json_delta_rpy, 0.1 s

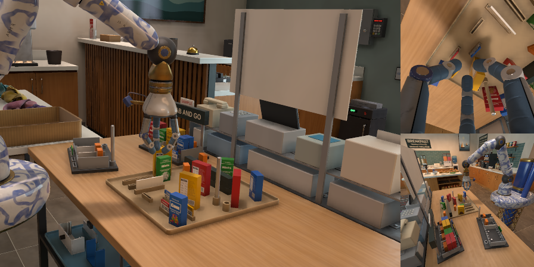R 472 -140 170, -1 1 -100, 99 17 -1, 20, tips 0 -18 147, 16 9 146, -15 9 146. Base. Camera -60 -1055 491, 57 78 -25, 81 -58 5

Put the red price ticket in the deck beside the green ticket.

{"arm": {"position": {"x": 0.7, "y": -16.3, "z": -20.0}, "rotation": {"roll": 0.0, "pitch": -0.1, "yaw": -2.4}}}
